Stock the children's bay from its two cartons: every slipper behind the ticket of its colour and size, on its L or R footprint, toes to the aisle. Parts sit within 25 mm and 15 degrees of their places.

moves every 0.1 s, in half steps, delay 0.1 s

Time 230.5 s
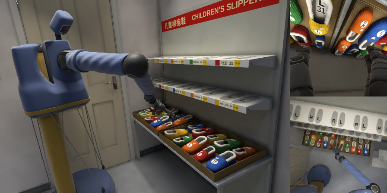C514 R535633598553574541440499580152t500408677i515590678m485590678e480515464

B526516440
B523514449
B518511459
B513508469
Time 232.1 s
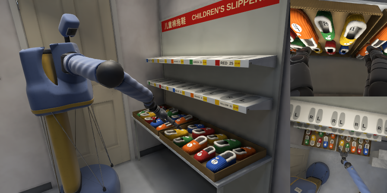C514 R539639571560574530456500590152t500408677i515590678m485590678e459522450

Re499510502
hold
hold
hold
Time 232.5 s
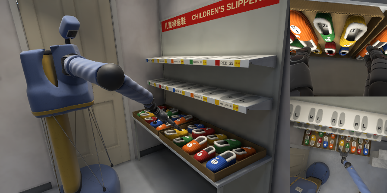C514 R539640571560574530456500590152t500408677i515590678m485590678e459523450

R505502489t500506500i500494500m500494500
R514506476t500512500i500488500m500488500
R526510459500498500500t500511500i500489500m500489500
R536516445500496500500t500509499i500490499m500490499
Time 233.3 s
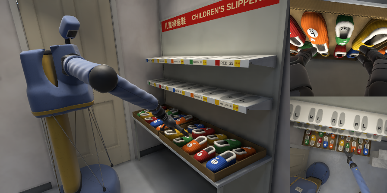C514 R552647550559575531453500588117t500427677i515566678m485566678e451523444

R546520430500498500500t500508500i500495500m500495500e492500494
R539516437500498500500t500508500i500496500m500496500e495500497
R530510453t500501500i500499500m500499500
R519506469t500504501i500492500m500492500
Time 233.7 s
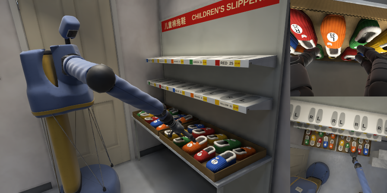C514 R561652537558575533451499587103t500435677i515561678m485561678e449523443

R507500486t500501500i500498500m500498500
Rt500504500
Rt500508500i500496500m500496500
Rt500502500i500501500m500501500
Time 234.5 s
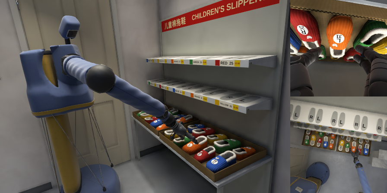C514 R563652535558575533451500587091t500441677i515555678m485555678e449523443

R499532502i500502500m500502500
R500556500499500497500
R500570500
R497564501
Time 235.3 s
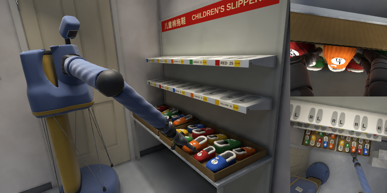C514 R563671535559574533451500587092t500442677i515557678m485557678e457529449

hold
Rt500504500i500496500m500496500
Rt500511500i500488500m500488500
Ri500488500m500488500
Rt500498499i500494500m500488500
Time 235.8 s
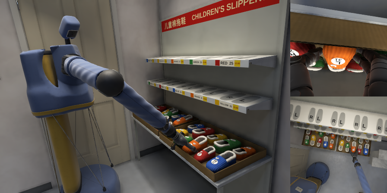C514 R563671535559574533451500587082t500447677i515551678m485551678e457529449

Rt500505499i500497500m500497500
Rt500514498i500493499m500494499
Rt500522498i500490499m500491499
R499484502i500489499m500489499
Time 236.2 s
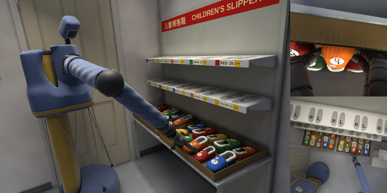C514 R563671535559574533451500587079t500448676i515549678m485549678e457529449

R499468502t500520497i500485498m500485498
R499446502i500484498m500484498
R500428500
R497424501
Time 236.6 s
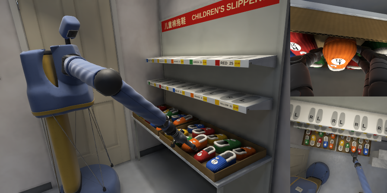C514 R563663535559574533451500587079t500448676i515550678m485550678e453526446

R500426500
R499442502
R499460502
R499480502
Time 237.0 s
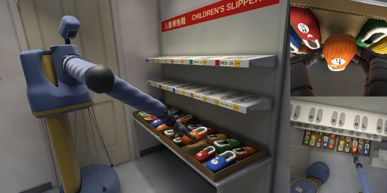C514 R563649535559574533451500587079t500448676i515550678m485550678e447522442

hold
hold
hold
R496478502
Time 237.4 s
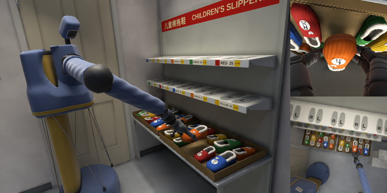C514 R563648535559574533451500587079t500448676i515550678m485550678e447522442

R493458503
R491432503500502500500e479478485
R489414505
R490398508500502500500
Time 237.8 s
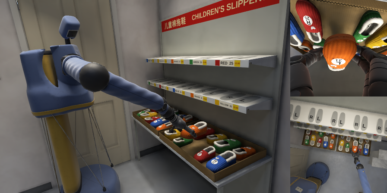C514 R562636535559574532452500587079t500448676i515550678m485550678e442518439

R487394505500504500500
R488388506
R488388506500502500500
R487390505500502500500
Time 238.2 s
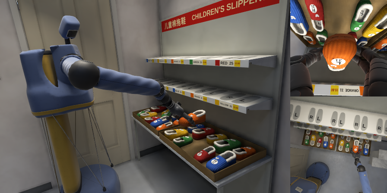C514 R559613536560574531454500589079t500448676i515550678m485550678e434516434

R488390506500502500500
R488388506500504500500
R487390508
R490388508500502500500
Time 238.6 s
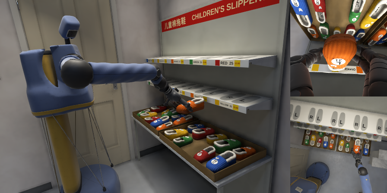C514 R556590536561574530456500590079t500448676i515550678m485550678e429514432

R496394509500502500500
R513412516500502500500
R537434528500502500500
R566464538e570476536
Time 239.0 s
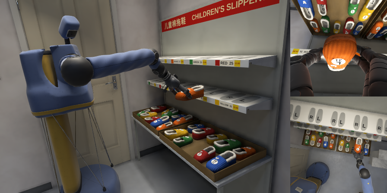C514 R559572539561574529457500590079t500448676i515550678m485550678e434511435

R584488543e580472543
R592500546
R592502546
R594502547
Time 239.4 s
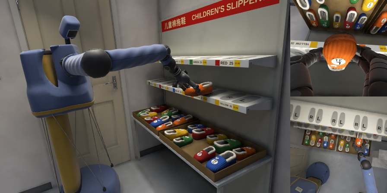C514 R579571549560574529457500590079t500448676i515550678m485550678e452506445

R592502546
R594504547e579484564
R590506545
R576506541
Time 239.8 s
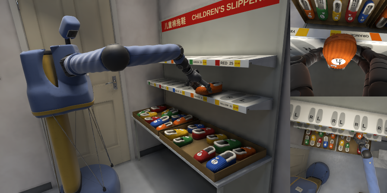C514 R600573559560574529457500590079t500448676i515550678m485550678e469502458

R559512531
R538514519
R519512511
R505508503
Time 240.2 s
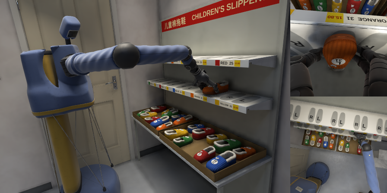C514 R610576563561574529457500590079t500448676i515550678m485550678e476503465

hold
hold
Rt500515499i500488499m500488499
Rt500505500i500496500m500496500
R498500503t500499500i500501500m500501500
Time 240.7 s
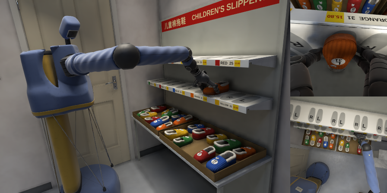C514 R610577563561574529457500590080t500448676i515550678m485550678e476503465

Rt500498500i500502500m500502500
Rt500498500i500503500m500503500
hold
R494498501t500499500i500503500m500502500
R483496496
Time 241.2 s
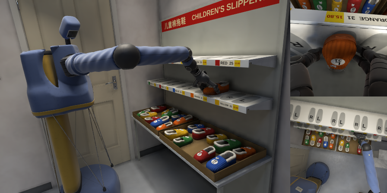C514 R610577563561574529457500590085t500445676i515552678m485553678e476503465

R466494489i500503500
R442490475
R423488464e448502449
R409486459
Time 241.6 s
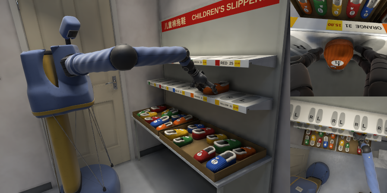C514 R601576559561574529457500590087t500444676i515555678m485554678e468504457

R408492461i500499500
R421514456
R441536455
R462564452501500503500
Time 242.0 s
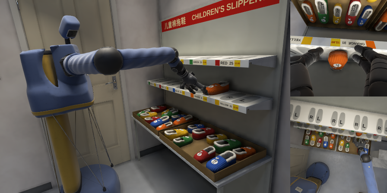C514 R584578550562573529457501590087t500444676i515554678m485554678e454508446

R478582451
R485588451
R482588451
R482586451e476516486
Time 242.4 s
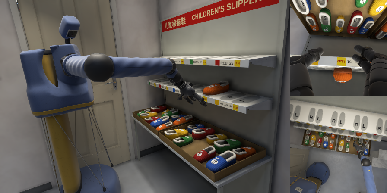C514 R580596539561574529457500590087t500444676i515554678m485554678e447513441

R484588453498502499500e481514489
R486588454e484518491
R484590450e486518493
R484588450e487516494
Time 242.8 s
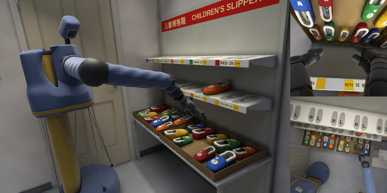C514 R577616528561574528458501591087t500444676i515554678m485554678e443516439

R485586451e493514495
R484586453
R484586453
R485584455500502500500
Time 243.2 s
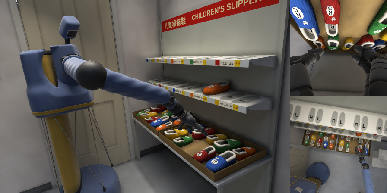C514 R574636518561574528458500591087t500444676i515554678m485554678e442519439

R487574459
R490556469
R490534479
R494514491
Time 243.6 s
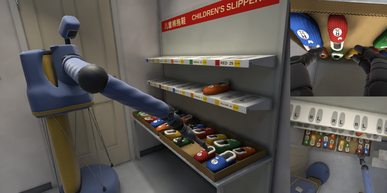C514 R572651510561574527459500591087t500444676i515554678m485554678e443522439

hold
R499496502
hold
R499498502t500501500
R500512500t500504500i500497500m500497500
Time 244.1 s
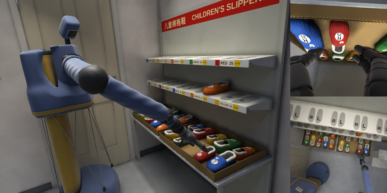C514 R572653509561574527459500591087t500444676i515554678m485554678e443522439

R500532500t500502500i500498500m500498500
R500558500t500504500i500496500m500496500
R500572500t500500501i500499500m500499500e543526530
R498564499t500499500m500501500e541522528
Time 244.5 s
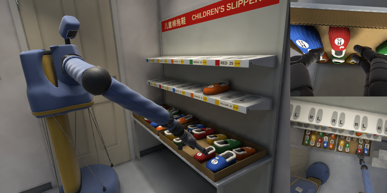C514 R572662509561575527459500591081t500448677i515551678m485551678e449526443

R497542501t500499500i500501500m500501500e531518522
R496520502e512518511
Re504512505
hold
